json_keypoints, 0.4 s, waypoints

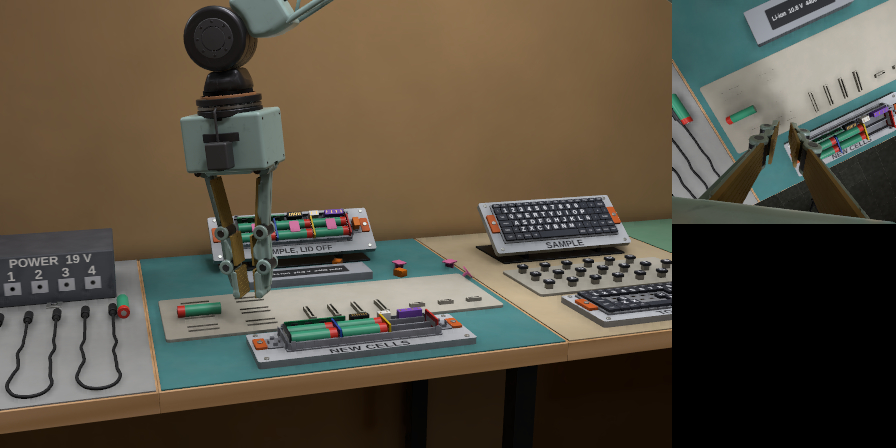R 889 -334 74, -8 4 -100, -84 53 9, 21. Base. Camera 1064 738 421, -26 -93 -24, -96 27 0
{"arm": {"points": [899.2, -339.0, 193.6, 906.4, -344.6, 72.2, 872.2, -322.9, 76.0]}, "base": [0.0, 0.0, 0.000]}

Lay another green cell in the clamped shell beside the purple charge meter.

{"arm": {"points": [931.2, -370.0, 192.1, 936.8, -386.4, 71.6, 922.5, -348.3, 72.7]}, "base": [0.1, 0.0, 0.000]}
